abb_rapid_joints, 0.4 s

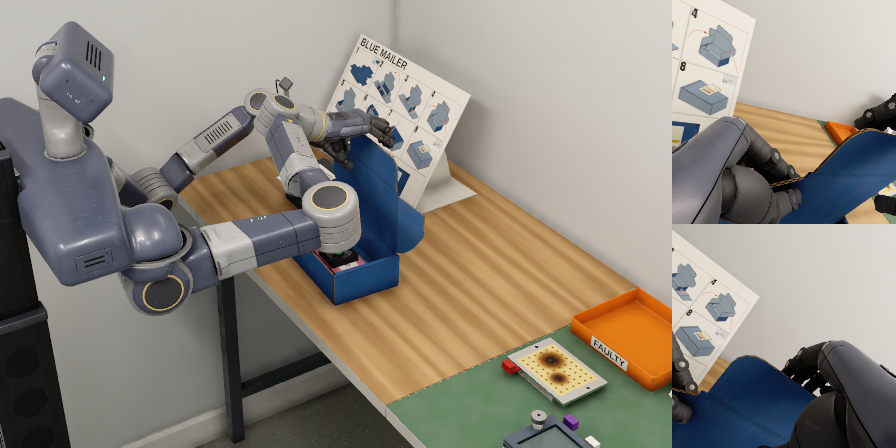R joints 8 99 -82 82 34 -84 77, 633 19 246, 47 -4 -88, 88 -7 47, 68, tips 15 5 124, 21 88 125, 4 88 125, -13 89 122, -27 90 109. L joints 27 55 -30 67 82 -67 25, 647 98 184, -8 -92 -38, -100 9 0, 0, tips 15 -36 124, 23 -48 125, 4 -49 125, -12 -48 122, -28 -88 110. Torso joints 517. Base. Camera -377 -1495 1221, 45 72 -53, 85 -53 0
T_ROB_R: MoveAbsJ [8.3,99.1,-82.1,81.6,34.2,-84.0,77.2], vmax, fine, tool0;
T_ROB_R: g_MoveTo 67.7;
T_ROB_R: Set_thumb [15.0,5.3,124.1];
T_ROB_R: Set_index [21.4,87.8,125.3];
T_ROB_R: Set_middle [4.2,88.2,125.2];
T_ROB_R: Set_ring [-12.6,88.6,121.6];
T_ROB_R: Set_little [-27.4,90.5,108.8];
T_ROB_L: MoveAbsJ [27.2,55.3,-29.6,67.4,82.2,-67.0,25.5], vmax, fine, tool0;
T_ROB_L: g_MoveTo 0.0;
T_ROB_L: Set_thumb [15.5,-36.3,124.3];
T_ROB_L: Set_index [22.9,-48.1,125.0];
T_ROB_L: Set_middle [3.7,-48.8,125.0];
T_ROB_L: Set_ring [-12.2,-48.1,122.0];
T_ROB_L: Set_little [-27.5,-87.9,109.6];
Set_torso [516.6];
Set_base [0.0,0.0,0.0];

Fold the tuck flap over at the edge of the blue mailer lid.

T_ROB_R: MoveAbsJ [8.4,99.2,-81.8,82.7,34.2,-84.9,77.6], vmax, fine, tool0;
T_ROB_R: g_MoveTo 68.0;
T_ROB_R: Set_thumb [15.1,5.0,124.1];
T_ROB_R: Set_index [21.4,87.9,125.3];
T_ROB_R: Set_middle [4.1,88.5,125.1];
T_ROB_R: Set_ring [-12.9,88.1,121.5];
T_ROB_R: Set_little [-27.6,90.3,108.7];
T_ROB_L: MoveAbsJ [27.5,54.4,-29.7,68.2,81.6,-66.6,25.7], vmax, fine, tool0;
T_ROB_L: Set_thumb [18.0,-64.0,111.6];
T_ROB_L: Set_index [19.3,-33.6,118.3];
T_ROB_L: Set_middle [4.3,-43.0,121.8];
T_ROB_L: Set_ring [-11.8,-43.7,119.8];
T_ROB_L: Set_little [-27.6,-88.7,109.7];
Set_base [0.0,-0.1,0.0];
